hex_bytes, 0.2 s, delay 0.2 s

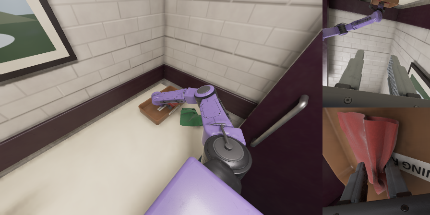R 43 652 710, 32 69 64, -49 70 -52, 32. L -513 449 -8, 64 9 76, -76 0 65, 40. Base. Head -46 46. Camera 689, 0 72 70, 100 0 0

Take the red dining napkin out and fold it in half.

7F48347597EB7FE805A9E800800800800800800926800800800800800
